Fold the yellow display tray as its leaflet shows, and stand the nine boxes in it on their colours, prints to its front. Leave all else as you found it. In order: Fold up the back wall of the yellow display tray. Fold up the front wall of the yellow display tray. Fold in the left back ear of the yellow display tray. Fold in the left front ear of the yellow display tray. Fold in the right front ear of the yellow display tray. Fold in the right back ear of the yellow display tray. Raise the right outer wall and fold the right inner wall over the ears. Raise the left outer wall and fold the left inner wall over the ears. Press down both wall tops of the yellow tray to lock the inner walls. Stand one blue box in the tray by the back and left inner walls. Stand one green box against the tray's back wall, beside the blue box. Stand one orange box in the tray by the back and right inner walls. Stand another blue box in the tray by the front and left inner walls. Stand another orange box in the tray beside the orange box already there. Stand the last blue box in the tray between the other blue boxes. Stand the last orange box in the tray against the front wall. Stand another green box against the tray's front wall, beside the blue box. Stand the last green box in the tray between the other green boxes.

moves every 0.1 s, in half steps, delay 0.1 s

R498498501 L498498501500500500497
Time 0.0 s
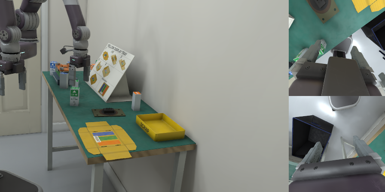C517 R373595542501600500545500589094e352472548 L431595594499600501454500411094e398480614

R506500489500478500500 L492500471500518500500
R516502471500442500496 L483504425500544500497
R523504457500420500500 L476506395500562500500
R525506452500414500497 L473506387499566498496
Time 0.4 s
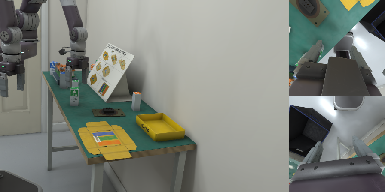C517 R376596538501600500519500598090e353473546 L428596583499600501436500423088e397481610

R524504455500412500500 L473506387497566499500
R525502457500412500500 L473506387498566501497
R525502457499414498500 L473506387498568501500
R525504457499414498496 L474506389497568499500
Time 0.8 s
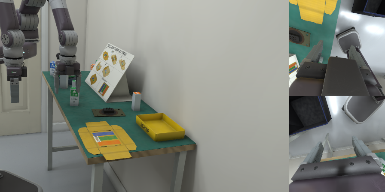C517 R382597528500600501455500589087e355476540 L423598559500600501407500463081e393488596

R525504457500412500500 L477504403497554499500
R525504457500412500500 L483504427497534499500
R525504457499414498500 L490502456497516499500
R526504458499414498497
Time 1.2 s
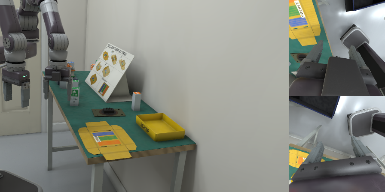C517 R387598519500600501413499550083e358479534 L419599541500600501400500495081e390497586

R525502461497430499500 L497498499
R522502464497454499500 L499498503498500501500
R515500474500476500500
hold
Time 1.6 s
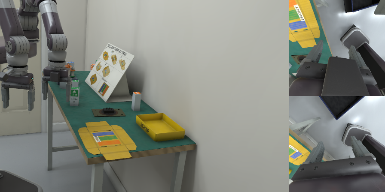C517 R392599509500600500400500498080e360483529 L418599539500600500400500497081e389498585

R500498500
hold
hold
hold
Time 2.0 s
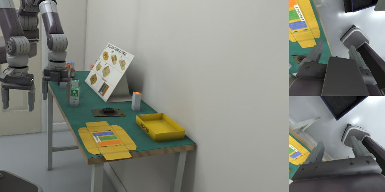C517 R393599508500600501400500497080e360484528 L418599539500600500400500497081e389498585

L499498503
R498498505 L500496504
hold
hold
hold
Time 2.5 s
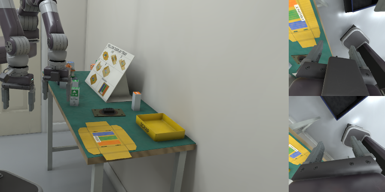C517 R393599508500600501400500497080e360484529 L419599539500600500400500497081e389498585

hold
B503499503
B512496512
R501498502 B525493523
B536490533
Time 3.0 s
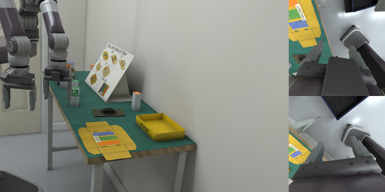C517 R395599508500600500400500496080e363484528 L420598539500600500400500496081e391498585

B545487541
B552485548
B556485553
B557485554
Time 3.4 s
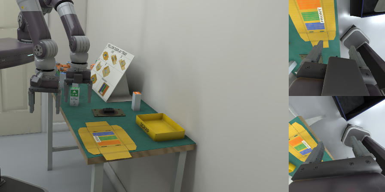C517 R422599505500600501401500484080e387484521 L443599539500600500401500484081e408498581

B555486551
B550487546
B542488540
R494496502499500498500 B532490531
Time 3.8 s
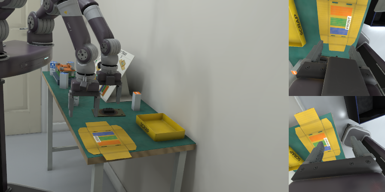C517 R456599507499600501405500469080e418484517 L472599544500600500405500469081e430497580

B521494520
B509498509
R495494504
hold
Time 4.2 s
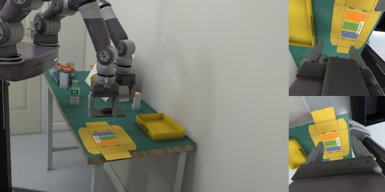C517 R470599509500600500407500463080e431483517 L484599547500600500407500463081e439497580

hold
hold
hold
hold
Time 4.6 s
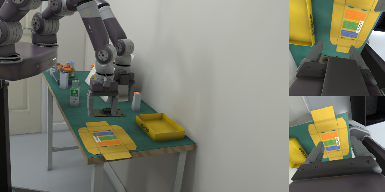C517 R469599510500600500407500463080e431484517 L482599547500600500407500463081e439498580

hold
hold
hold
R500536509500500500481 L516538511500500500477
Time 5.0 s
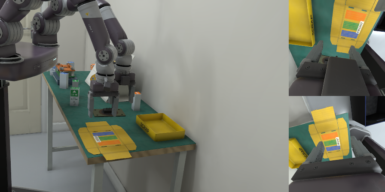C517 R470599510500600500407500463080e431484517 L483599547500600500407500463081e439498580

R501576517500500500461 L533580521500500500460
R504592520 L542596526500500500472
R502590521500498500481 L542596526499500498472
R500588520499498498500 L537594525
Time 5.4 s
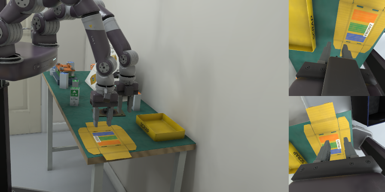C517 R470612512499600500407500463041e438494518 L489613550499600500407500463035e445510581

R497582519 L533588525
R497560512 L521562517
R498536505 L508534508
R499520503 L501520502
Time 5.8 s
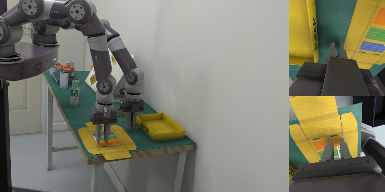C517 R471629515500600500408500462022e444508519 L496631555500600500407500463012e450527582

R498514501 L498514501
R498508501 L498508501
L500504500500500500500
hold
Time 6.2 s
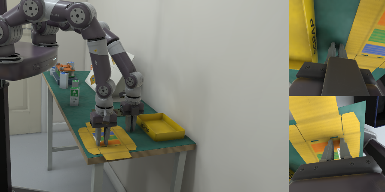C517 R471632515501600500408501462021e444510519 L496634555501600500407500463012e451531582

hold
R498510501 L492502497
L484502494
L482502493500498500500
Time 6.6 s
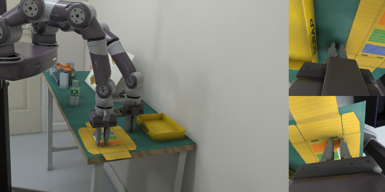C517 R471632515500600500408500462021e444510519 L495634555500600500407500463012e450531582

L484502494
L489500496
L491498495
L491494495
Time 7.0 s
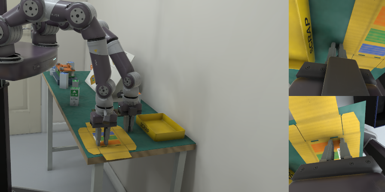C517 R471632515500600500408500462021e444510519 L493634554501600500407501462011e450529581

L491486495
L489478494
L486474493
L481472491
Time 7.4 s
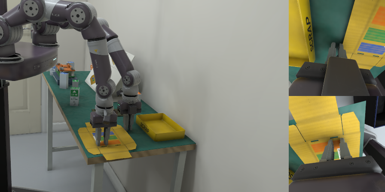C517 R471632515500600500408500462021e444510519 L493631554501600501407501462011e449526581

L477474488
L481484491
hold
L491502495
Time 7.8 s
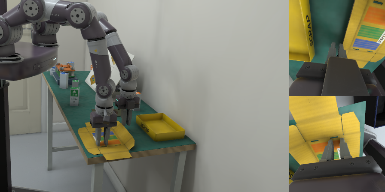C517 R470632515500600500408500462021e444510519 L490626553501600501407501462011e448520580

hold
hold
L483496492
L472490486
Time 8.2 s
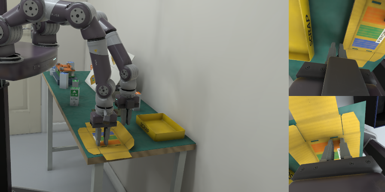C517 R470632515500600500408500462021e444510519 L490625552501600501407501462011e448520580

L459498481
L448510477
L449518478
L453522481
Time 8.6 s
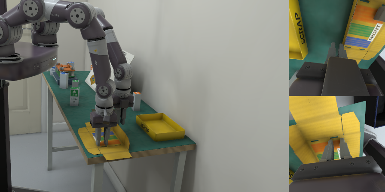C517 R470632515500600500408500462021e444510519 L482625549501600500408501462012e444516577

L463526485
L474528491
L482530495
L485534496
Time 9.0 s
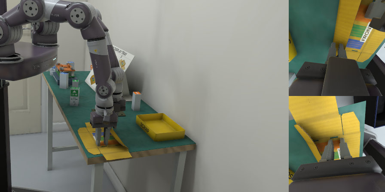C517 R470632515500600500408500462021e445510519 L476629546501600500408501462010e441517574

L488532497
hold
hold
hold
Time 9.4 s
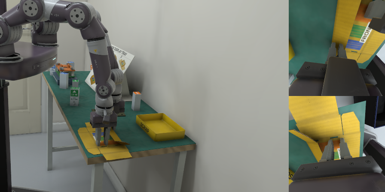C517 R470632515501600500408500462021e445511519 L475630546501600500408501462010e442518574

hold
hold
hold
hold
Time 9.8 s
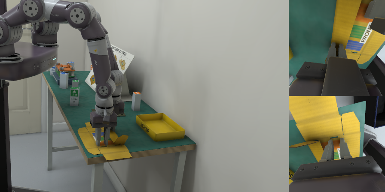C517 R470632515500600500408500462021e444511519 L475631546501600500408501462011e442519574

hold
hold
L493518499
hold
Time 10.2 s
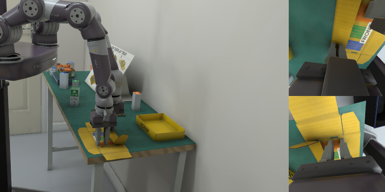C517 R470632515500600500408500462021e444511519 L475631546501600500408501462011e442519574

hold
hold
hold
hold
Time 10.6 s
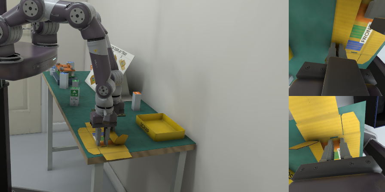C517 R470632515500600500408500462021e445511519 L475631546501600500408501462011e442519574

hold
hold
hold
hold
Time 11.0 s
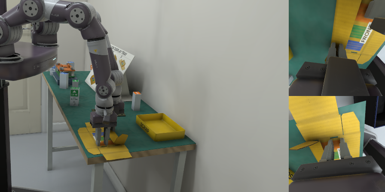C517 R470632515500600500408500462021e445511519 L475631546501600500408501462011e442519574

hold
L493520499
hold
hold
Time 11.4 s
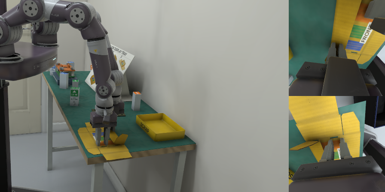C517 R470632515501600500408500462021e445511519 L475631546501600500408501462011e442519574

hold
hold
hold
hold
